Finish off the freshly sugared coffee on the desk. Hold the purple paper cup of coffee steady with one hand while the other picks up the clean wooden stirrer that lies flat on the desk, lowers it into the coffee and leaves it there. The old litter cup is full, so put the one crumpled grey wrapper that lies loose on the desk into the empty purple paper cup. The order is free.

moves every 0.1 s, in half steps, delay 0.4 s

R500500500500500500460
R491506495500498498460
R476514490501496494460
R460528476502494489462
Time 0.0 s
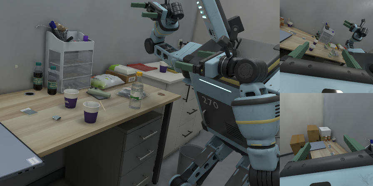C516 R496497570412507453453471583110e529544652 L545528473434507575571472565110e606595412

R447542462503490483500
R443556450505488481500
R443568444507488481500
R447576446507488481500
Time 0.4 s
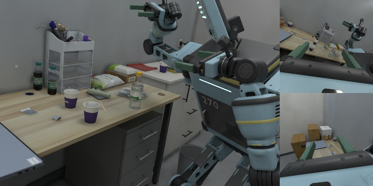C516 R492499569413510451450473582068e528545652 L545528473434507575571472565110e606595412

R451580447507490481500
R456584450507490481500
R460588454507488481500
R461592460509488482500
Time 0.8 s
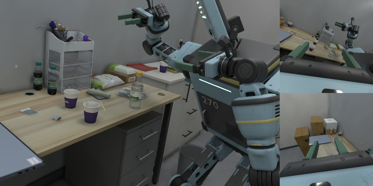C516 R480513557421525444440477576052e527544651 L545528473434507575571472565110e606595412

R462596464509488482500
R461594470509490482500
R457596472511490480500
R454594477511488482500
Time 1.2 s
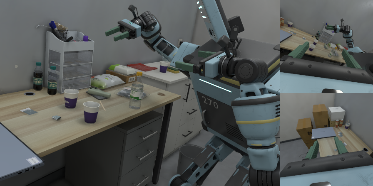C516 R470532547430539440431483570052e527538650 L545528473434507575571472565110e606595412

R451590484511488482500
R446592490513490482500
R444588493514490484500
R443588499514490484500
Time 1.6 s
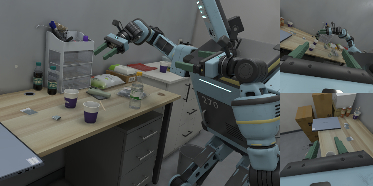C516 R461554541442553439423488563052e524530646 L545528473434507575571472565110e606595412

R440586505514490484500
R439586510514490484500
R441586511514490486500
R443586513514492488500
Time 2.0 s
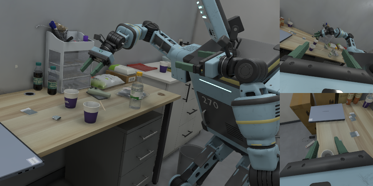C516 R449574539454567441417493556052e517524636 L545528473434507575571472565110e606595412

R443586513516492487500
R453578510514492488500
R464570504513494490500
R478552500509496494500
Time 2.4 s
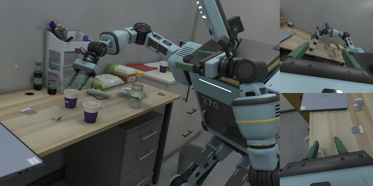C516 R435593542467578446413497549052e506528625 L545528473434507575571472565110e606595412

R489534496506496497500
R495520497
R498510498502500500500
hold
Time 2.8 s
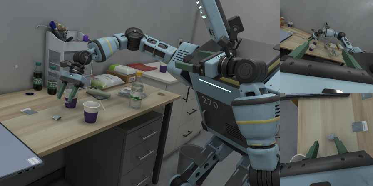C516 R426609544477585453410500544052e497535613 L544528473434507575571472565110e606595412

hold
R498502500500500500489
R492516499
R485532496
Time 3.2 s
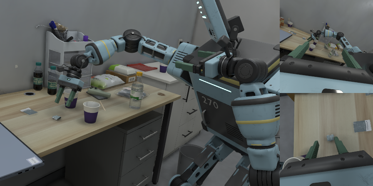C516 R425613544478587455410500543052e495537609 L545528473434507575571472565110e606595412

R480548491
R478554487
R486546486
R492530489
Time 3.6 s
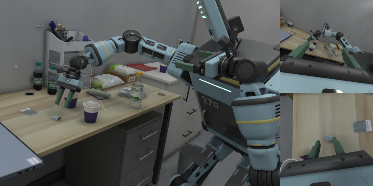C516 R424616544479587455410500543041e495538608 L545528473434507575571472565110e606595412

R497514494
hold
R500500500
hold
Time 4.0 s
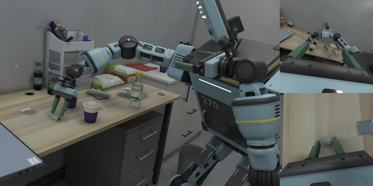C516 R420626541479587455410500543041e492545602 L544528473434507575571472565110e606595412

R500502500
R500506498
R497510496
hold
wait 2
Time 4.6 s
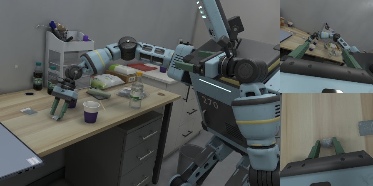C516 R420627541478587455410500543041e491547600 L545528473434507575571472565110e606595412

R502500500500500500497
R500502500500500500496
R500502500500500500497
hold
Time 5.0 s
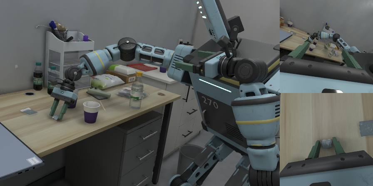C516 R419628540478587455410500543041e491548600 L545528473434507575571472565110e606595412

R500500500500500500497
hold
R500500500500500500497
hold
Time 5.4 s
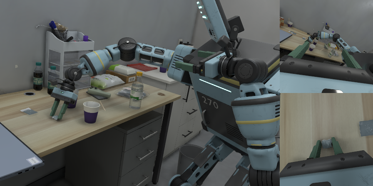C516 R419629540478587455410500543035e491548600 L545528473434507575571472565110e606595412

R500490500500500500497
R502476502
R504454501498498500497
R508430501496494501500
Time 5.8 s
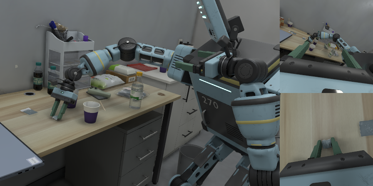C516 R419629540478587455410500543030e491548600 L545528473434507575571472565110e606595412

R521416503496490503500
R533410505494488503497
R550416508492486503500e530468564
R564428510492484503500e534482572
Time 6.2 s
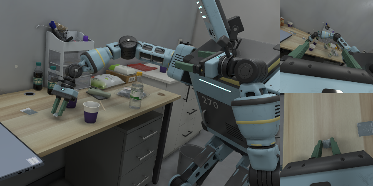C516 R420623540478586455410500543027e492545601 L545528473434507575571472565110e606595412

R577442512492484501497
R587456512492484501500
R593472513492484501500
R595482513492486501500
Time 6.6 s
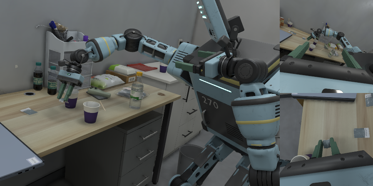C516 R427605541481584449406499535024e497536612 L545528473434507575571472565110e605595412

R583498513494486501500
R562518508496488499500
R537528504496492499500
R516526501
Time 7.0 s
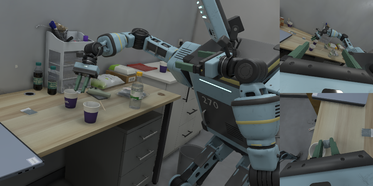C516 R446594543486580441403499523023e506536629 L545528473434507575571472565110e606595412

R506520501498496500500
R502510500
R500504500
hold
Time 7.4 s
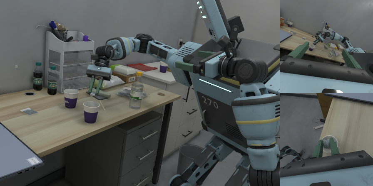C516 R460596545490577437401500515023e512542639 L545528473434507575571472565110e606595412

hold
R494516499
R489530496
R489540496
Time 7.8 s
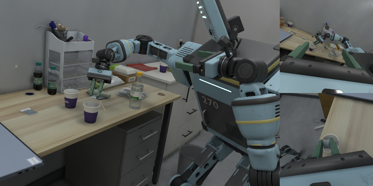C516 R461599545491576436401500513023e512544639 L545528473434507575571472565110e606595412

R493544497
R498536498
R498526500
R498514500
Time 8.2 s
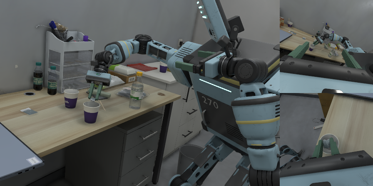C516 R459604544491577436401500513023e511543637 L545528473434507575571472565110e606595412

hold
hold
R502500500500500498507
hold
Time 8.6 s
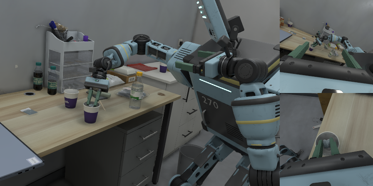C516 R459611544491577436401499513023e509543635 L545528473434507575571472565110e606595412

R500500500500500500500
hold
R500498500
R500488500
R500476502
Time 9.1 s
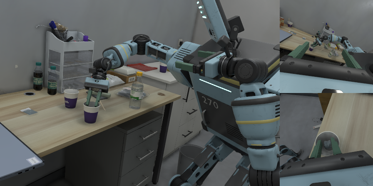C516 R459611544492577436401500513030e509544635 L545528473434507575571472565110e606595412

R500466502
R500462502
R500468502
R500476502
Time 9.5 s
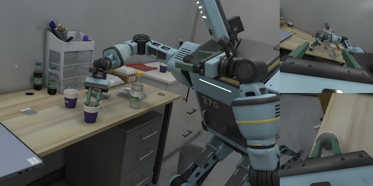C516 R459610544492577436401500513030e509543635 L545528473434507575571472565110e606595412

hold
hold
R500500500
hold
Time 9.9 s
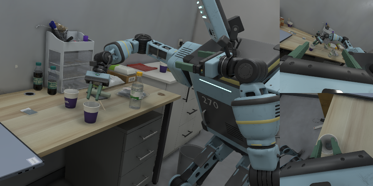C516 R459603544492577436401500513030e511542637 L545528473434507575571472565110e606595412

R500498500500500500540
R500484500500500500540
R498466502500500500540
R497442509500502500540
R493426519498504500540
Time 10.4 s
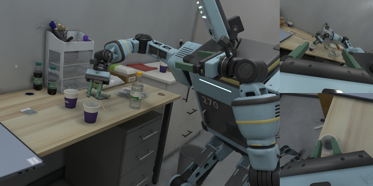C516 R459601545492577436401500513030e511542637 L545528473434507575571472565110e606595412

R480430542494506501533
R470450566492508501500
R463478583492510501500
R460500589492512501500
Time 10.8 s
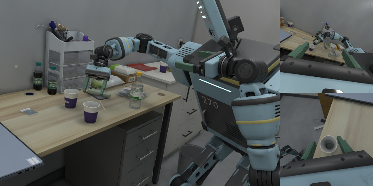C516 R459594545491577436401500514078e512542638 L545528473434507575571472565110e606595412

R460512591492512503500
R462516591492510503500
R462524589492510503500e521538515
R461534585492512501500e520532511
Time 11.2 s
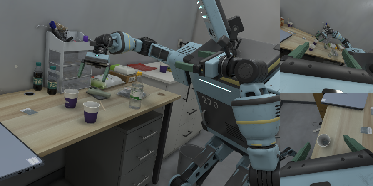C516 R453583559487573433402500520110e518549645 L545528473434507575571472565110e606595412

R464546581494512501500e515528508
R467554572492510503500
R467568560492510503500
R468572544494512503500
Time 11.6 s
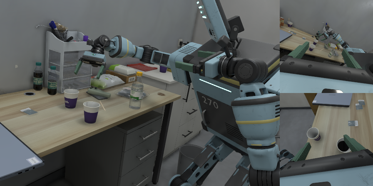C516 R444586579479568430404500528110e524561649 L545528473434507575571472565110e606595412

R473568522494510503500
R478558503494508503500
R485540494
R491524493500504502500
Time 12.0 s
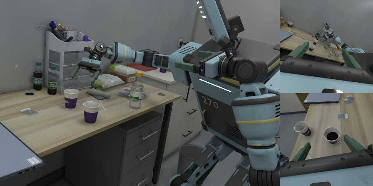C516 R437599595473563428407500536110e527566651 L545528474434507575571472565110e606595412

R495510495
R497506496
hold
hold
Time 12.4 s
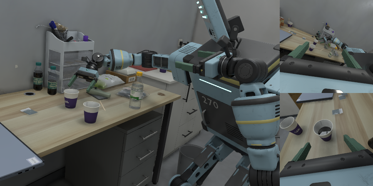C516 R432612597468561427409500541110e525566650 L545528473434507575571472565110e606595412

hold
hold
R498510488e491498495
R495520479e489500492
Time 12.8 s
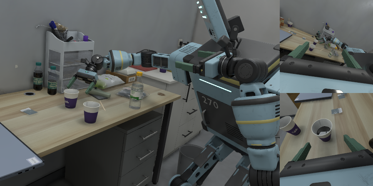C516 R432613596466560428409499542110e524565649 L545528473434507575571472565110e606595412

R492522475e488510490
R492524473498502500500e490532487
R489524471
R486526466
R483524458
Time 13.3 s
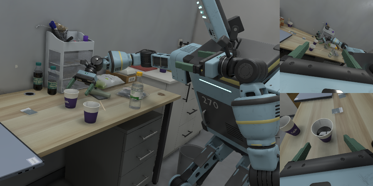C516 R431615593467561428409500542110e523565648 L545528473434507575571472565110e606595412

R484520460
R487512470
R491506483
hold
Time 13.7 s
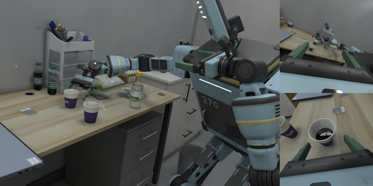C516 R429621586466560427409500542110e521573645 L545528474434507575571472565110e606595412

hold
hold
hold
Re495478505
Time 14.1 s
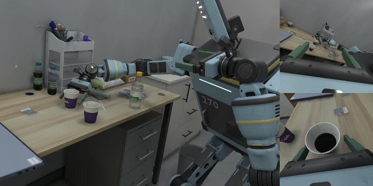C516 R426624578467560427409500542110e518579640 L545528473434507575571472565110e606595412

Re493466507
Re495470505
Re496476503
Re494476501
hold
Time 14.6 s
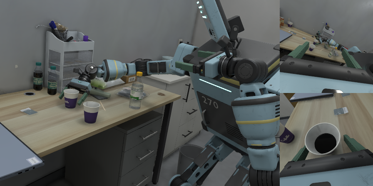C516 R426624578467560427409500542110e517577640 L545528473434507575571472565110e606595412

R500500502e496484501
R500502502e496480501
R498498502500502500500e496482501
R500500502e496484501
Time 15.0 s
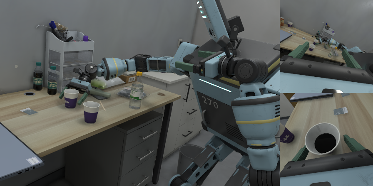C516 R426624578467560427409500541110e516571641 L545528473434507575571472565110e606595412

Re498486500
hold
R500502500e493488497
Re493486497
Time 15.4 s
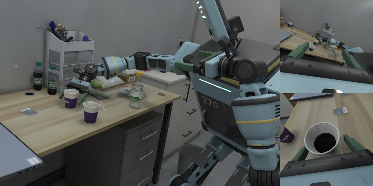C516 R426624578466560427409500542110e515567641 L545528473434507575571472565110e606595412

R500498502
R502502502500500498500e500490500
Re495488497
R500500500
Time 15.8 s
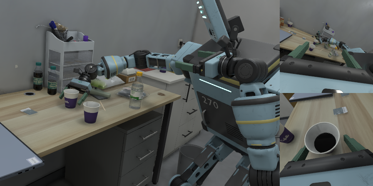C516 R426624578467560427409500542110e514565641 L545528473434507575571472565110e606595412

R502504500e500492500
Re493490497
hold
Re496490499
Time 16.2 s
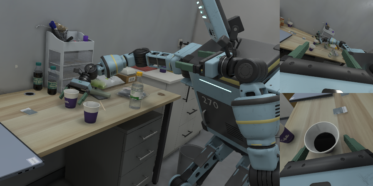C516 R426623578467560427409500542110e514562641 L545528473434507575571472565110e606595412

R502504500
R500500498
hold
hold
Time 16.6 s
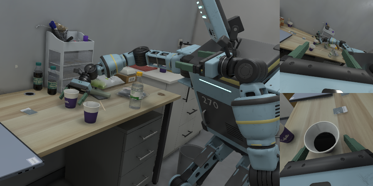C516 R426623578467560427409500542110e513561640 L545528473434507575571472565110e606595412

R501496494498502500497e498492500
R502492488
R502494489500500500497
R502500498
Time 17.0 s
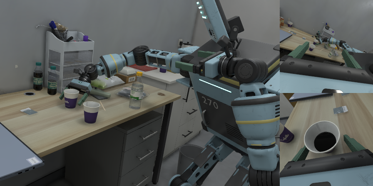C516 R426624578467560428409500541110e513560640 L545528473434507575571472565110e605595412

R500500500500500500497
hold
R500500500500500500497
hold
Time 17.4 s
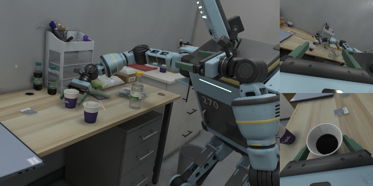C516 R426623577466560427409500542104e512559640 L545528473434507575571472565110e606595412

R500500500500500500497
hold
R500500500500500500497
hold
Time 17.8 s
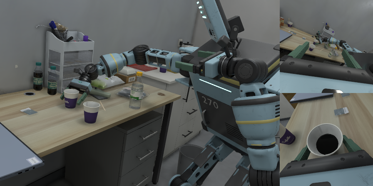C516 R426623577466560427409500542098e512559640 L545528473434507575571472565110e606595412

R500500500500500500497
hold
R500500500500500500497
hold
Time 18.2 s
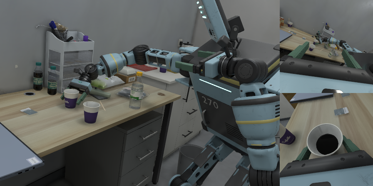C516 R426623576466560427409500542092e512559640 L545528473434507575571472565110e606595412

R500500500500500500497
hold
R500500500500500500497
hold
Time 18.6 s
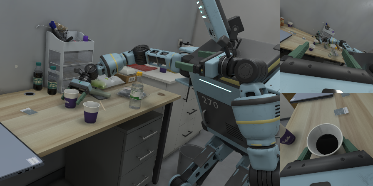C516 R426623576466560427409500542086e512559640 L545528473434507575571472565110e606595412

R500500500500500500497
hold
R500500500500500500497
hold
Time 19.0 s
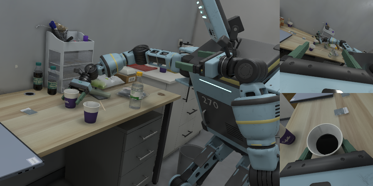C516 R426623577466560427409500542080e512559640 L545528473434507575571472565110e606595412

R500500500500500500497
hold
R500500500500500500497
hold
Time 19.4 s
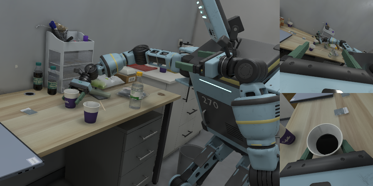C516 R426623577466560427409500542074e512559640 L545528473434507575571472565110e606595412

R500500500500500500497
hold
L500500500500500500497
R502494502500498500497 L493506509
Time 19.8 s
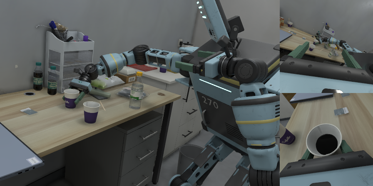C516 R426623577466560427409500542068e512559640 L545528473434507575571472565110e606595412

R509486503500496500500 L483516523498500500497
R519480505500492500500 L470530541496500503500
R530480507500486500497 L458546555494500503497
R542482508500480500500 L451560562494500503500
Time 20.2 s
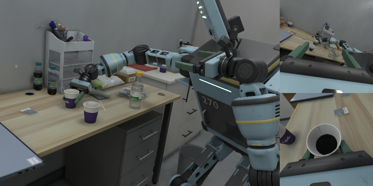C516 R426622577466560427409500542065e512559640 L545528473434507575571472565107e606595412

R554486506500476500500 L448566565492500503497
R561488502500472500500 L450570567492500503500
R566490496500470500500 L452570566492500503497
R569494491500470500497 L454574568494500503500
